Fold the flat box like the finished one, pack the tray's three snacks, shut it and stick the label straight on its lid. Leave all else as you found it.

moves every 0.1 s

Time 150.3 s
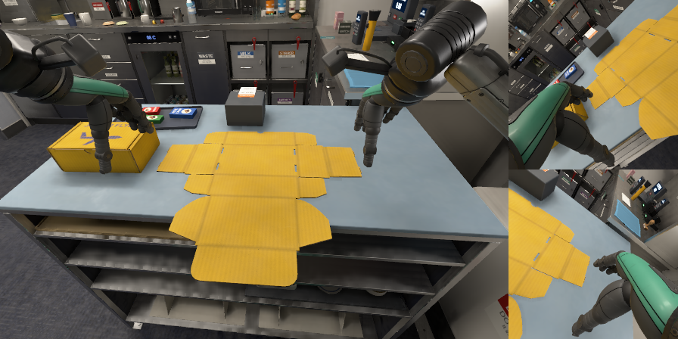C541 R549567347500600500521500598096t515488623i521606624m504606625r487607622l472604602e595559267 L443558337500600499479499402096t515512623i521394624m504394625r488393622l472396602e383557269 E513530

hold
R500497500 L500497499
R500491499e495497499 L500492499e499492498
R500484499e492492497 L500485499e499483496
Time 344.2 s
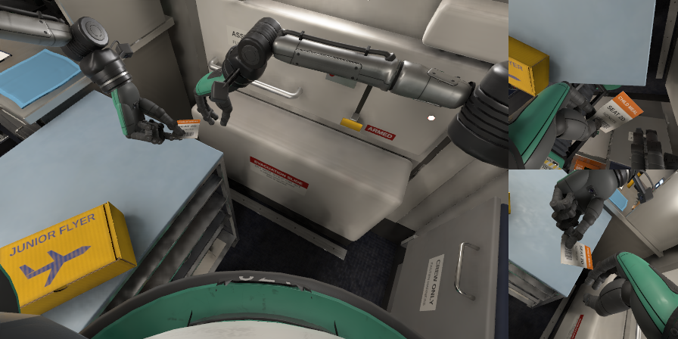C558 R478604348502600498411503545012t515533624i524560626m506560625r490540566l478539560e571549297 L457602337589542480546419537000t515457624i517446625m506455564r490457557l479458552e397512290 E504556

B459521555
B454523562
B452523565
B453523565
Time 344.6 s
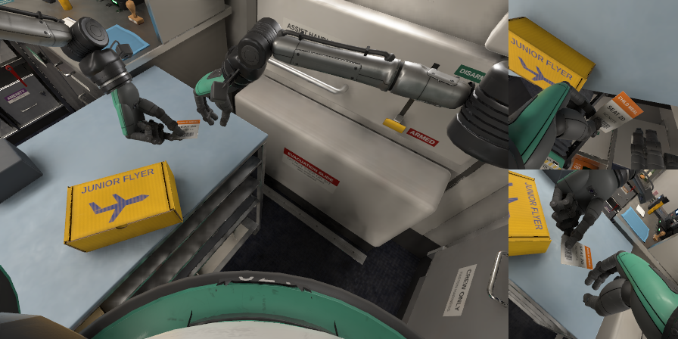C558 R479604349503600498411504545012t515533624i524560626m506560625r490540566l478539560e573549299 L457602338589541480546419537000t515457624i517446625m506455565r490457557l479458552e399513291 E504556

L502499500 B455521562
B460519555
B467516545
B477513533
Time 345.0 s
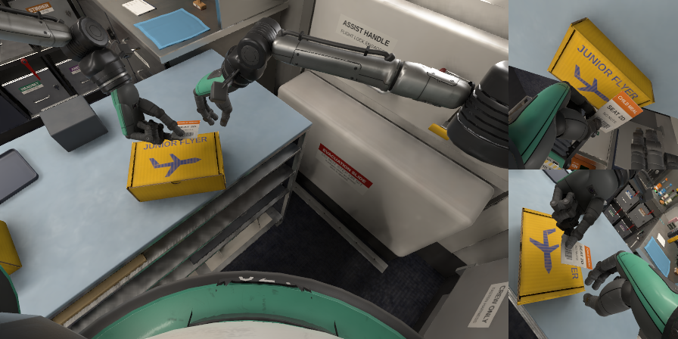C558 R479603349503600499411504545012t515533624i524560626m506560625r490540566l478539560e573549300 L457602338589541480546419536000t515457624i517446625m506455565r490457557l479458552e399513292 E504556

B486508519
hold
hold
hold
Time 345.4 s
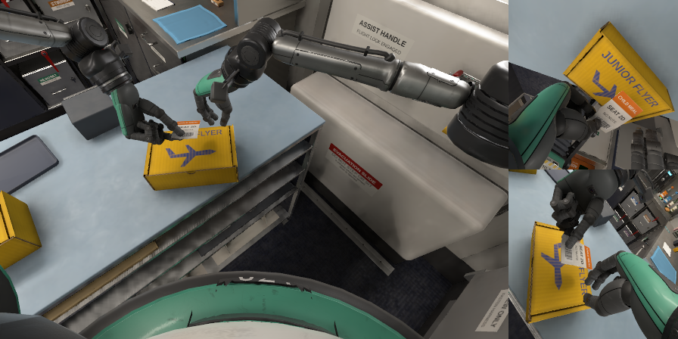C558 R478603349503600499411503545012t515533624i524560626m506560625r490540566l478539560e573549299 L457602338589541480546419537000t515457624i517446625m506455565r490457557l479458552e398513292 E504556

hold
R498499498
hold
hold
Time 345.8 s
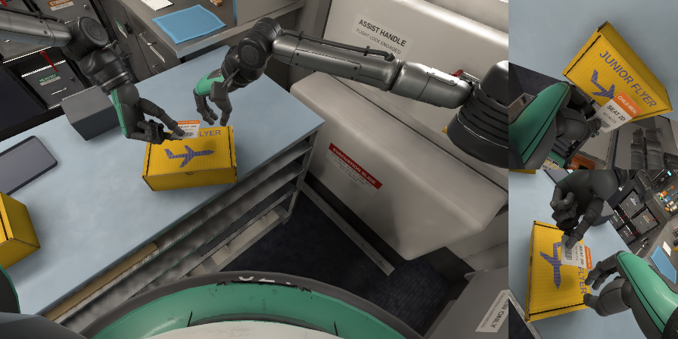C558 R478603349503600499411503545012t515533624i524560626m506560625r490540566l478539560e572549299 L457602338589541480546419537000t515457624i517446625m506455565r490457557l479458552e398513292 E504556

hold
hold
R494503500 L500505499
R485506499 L499511498
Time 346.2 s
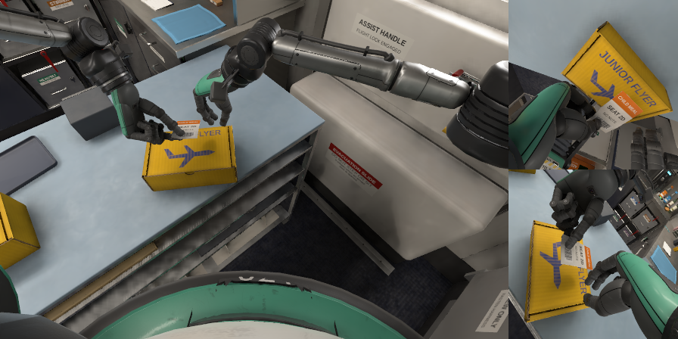C558 R478604349503600498411503545012t515533624i524560626m506560625r490540566l478539560e571549299 L457602338589541480546419537000t515457624i517446625m506455565r490457557l479458552e398513291 E504556

R475511498500499500500 L498519496501499500500
R469513498500498500500 L497523496501498500500
R466515499 L498525496e504507505
R469516499 L499522498501499500500e511500509
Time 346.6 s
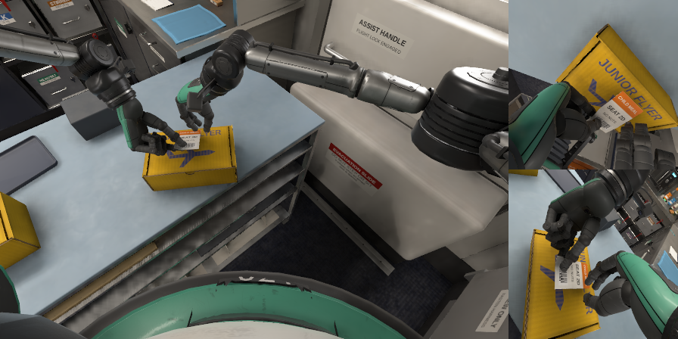C558 R466609349503600498410504543012t515533624i524560626m506560625r490540566l478539560e561552300 L456611336589541482545419537000t515457624i517446625m506455565r490457557l479458552e398516293 E504556

R479517498500499500500 L500516498e512497509
R489516498 L500509499e511495507
R496514498 Le506498504
R499510499
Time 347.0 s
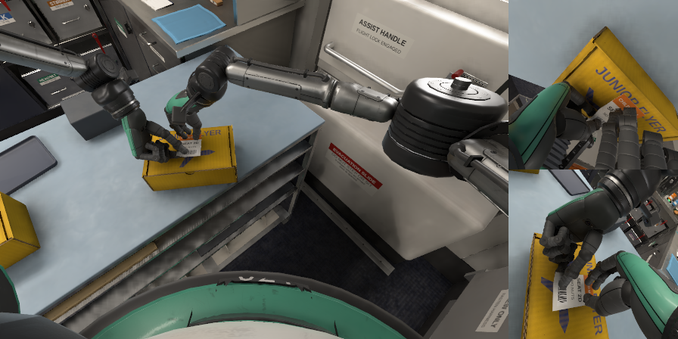C558 R460616348503600498409504542012t515533624i524560626m506560625r490540566l478539560e554555299 L456616336589542482545419536000t515457624i517446625m506455565r490457557l479458552e402515296 E504556

R500504500
hold
L500500500
hold
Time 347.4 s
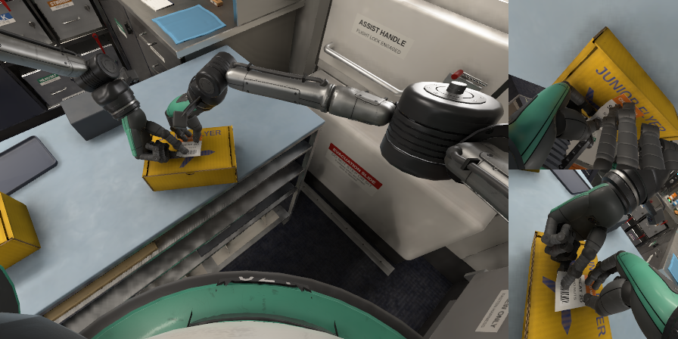C558 R460617348503600498409504542012t515533624i524560626m506560625r490540566l478539560e554555299 L456616336589542482545419536000t515457624i517446625m506455565r490457557l479458552e402515296 E504556

hold
hold
hold
L500500499
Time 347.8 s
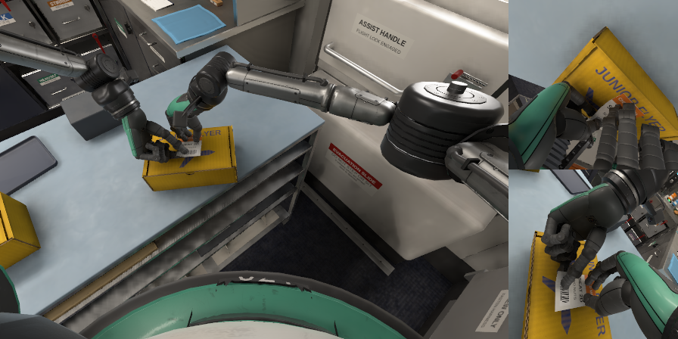C558 R460617348503600498409504542012t515533624i524560626m506560625r490540566l478539560e554555299 L456616336589542482545419536000t515457624i517446625m506455565r490457557l479458552e402515296 E504556

hold
hold
hold
R501501500
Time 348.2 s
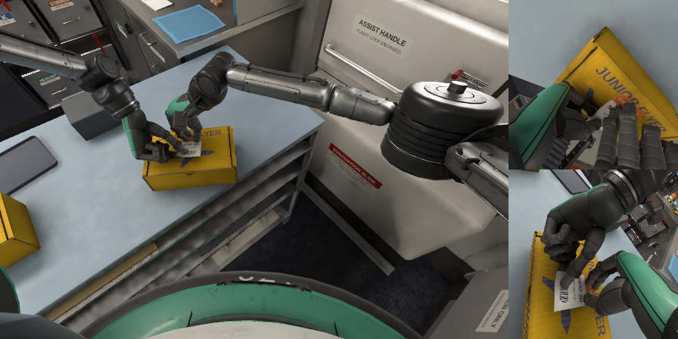C558 R460617348503600498409504542012t515533624i524560626m506560625r490540566l478539560e554555299 L456616336589542482545419536000t515457624i517446625m506455565r490457557l479458552e402515296 E504556

R500504500
R500507500
R500508499
R501509499i500502500
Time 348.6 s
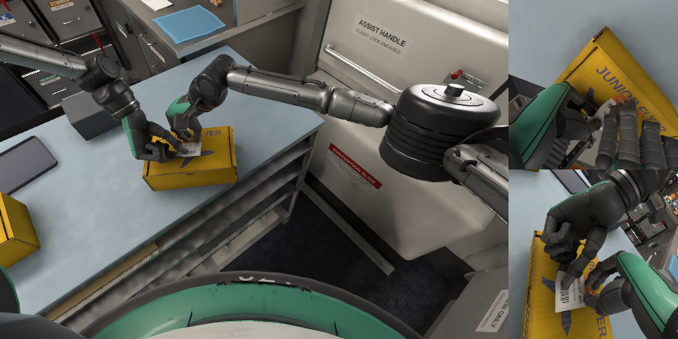C558 R460618348502600498409503542011t515533624i524558625m506560625r490540566l478539560e553556299 L456616336589542483545418536000t516458624i517446625m506455565r490457557l479458552e402515296 E504556

R502510499500500499500
R502511499i500503501
Ri500504501
Rt501500500i500504502m501502502 Lt501493498i501507498l500500501
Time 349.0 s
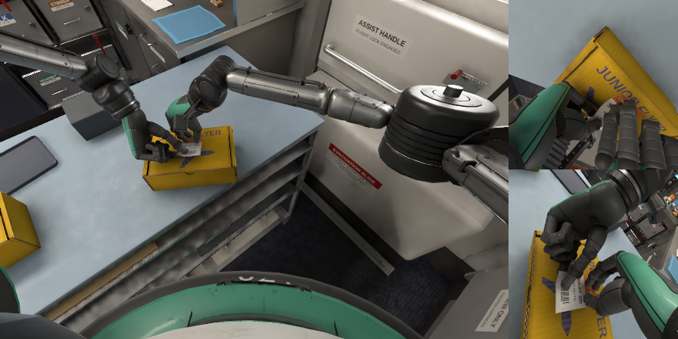C558 R459618348502600499409502542010t514533624i523558624m506559624r490540566l478539560e553556299 L456616336589542483545418536000t516457624i517446625m506455565r490457557l479458552e402515296 E504556

Ri501505502m501503502 Lt500492497i501508497m500500499
Lt501490497i502510497r500500499l500500499
Ri501506502 Lt500492497i501508497l500500499
Rm500504502 Lt500497499i500503499r500500499
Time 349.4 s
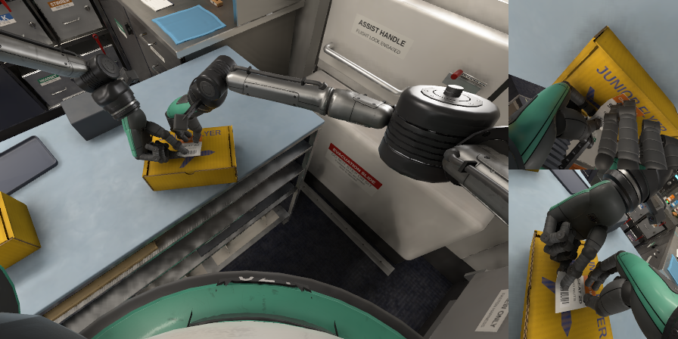C558 R459618348502600499409502542010t514533624i523558625m507558624r490540566l478539560e553556299 L456616336589542483545418536000t516457624i517446625m506455564r490458556l478458551e402515296 E504556

Ri501507502m500505503 Lt500501500i499499500m500500501r500500501l500500501
Lt500502500i500498500r500500501
Rt502500500i501508502 Lt500502500i500498500
Rm500506503 Lt500503500i500497500
